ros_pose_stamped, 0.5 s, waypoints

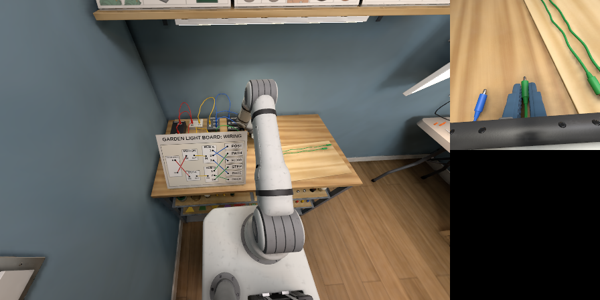R 623 -169 19, -10 -72 -69, -99 14 0, 11. Base. Camera -2 145 772, 59 -4 -80, -7 -100 0
pose: {position: {x: 0.6229, y: -0.1685, z: 0.0193}, orientation: {x: 0.601, y: -0.695, z: 0.260, w: 0.297}}
gripper: {position: 0.0106}
base: {forward: 0.0000, left: 0.0000, turn_left: 0.000}

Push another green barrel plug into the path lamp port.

pose: {position: {x: 0.6190, y: -0.1472, z: 0.1361}, orientation: {x: 0.607, y: -0.784, z: 0.095, w: 0.088}}
gripper: {position: 0.0004}
base: {forward: 0.0001, left: 0.0000, turn_left: 0.000}
